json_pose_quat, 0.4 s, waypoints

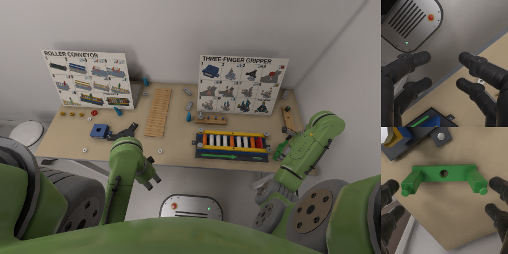R 400 -430 59, 0 0 -100, 86 -50 0, 105, tips 18 -61 147, 18 61 147, -18 61 147, -18 -61 147. L 218 178 141, 0 0 -100, 70 72 0, 31, tips 18 24 146, 18 -24 146, -18 -23 146, -18 23 146. Base. Camera 95 4 797, 47 4 -88, 8 -100 0
{"right": {"position": [0.400, -0.430, 0.059], "rotation": [0.001, -0.867, -0.498, -0.001], "gripper": 0.105, "thumb": [0.018, -0.061, 0.147], "index": [0.018, 0.061, 0.147], "middle": [-0.018, 0.061, 0.147], "ring": [-0.018, -0.061, 0.147]}, "left": {"position": [0.218, 0.178, 0.141], "rotation": [0.001, 0.375, 0.927, 0.002], "gripper": 0.031, "thumb": [0.018, 0.024, 0.146], "index": [0.018, -0.024, 0.146], "middle": [-0.018, -0.023, 0.146], "ring": [-0.018, 0.023, 0.146]}, "base": [0.000, 0.000, 0.000]}

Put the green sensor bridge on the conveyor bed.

{"right": {"position": [0.398, -0.431, 0.029], "rotation": [0.002, -0.869, -0.494, 0.001], "gripper": 0.106}, "left": {"thumb": [0.019, 0.023, 0.146], "ring": [-0.018, 0.024, 0.146]}, "base": [0.001, 0.000, 0.000]}
